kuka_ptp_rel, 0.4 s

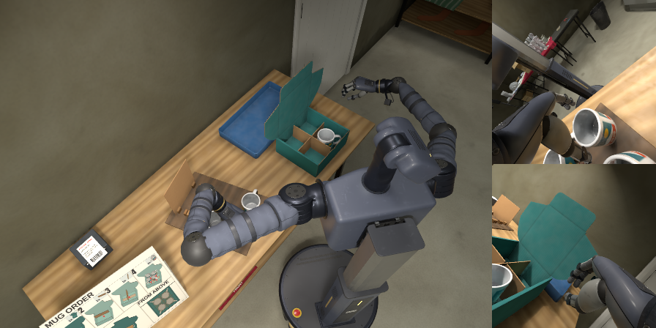R joints 59 39 -55 58 131 -53 -78, 683 -192 216, 26 51 -82, 36 74 57, 17, tips 15 31 125, 24 63 125, 6 63 125, -10 40 66, -21 39 60. L joints 70 112 -102 120 115 -80 -143, 172 427 140, 12 -12 -99, 73 68 0, 91, tips 15 6 125, 24 -100 125, 6 -100 125, -10 -40 66, -22 -39 59. Torso joints 761. Base. Camera -395 408 1451, 54 -5 -84, -17 -98 -6

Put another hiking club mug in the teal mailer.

R: PTP_REL {A1 -0.05, A2 0.10, A3 0.03, A4 0.14, A5 0.02, A6 0.03, A7 0.02}
R: GRIP(16.7)
L: PTP_REL {A1 -2.22, A2 -4.26, A3 -5.87, A4 -2.81, A5 -1.47, A6 7.86, A7 -2.01}
L: GRIP(90.8)
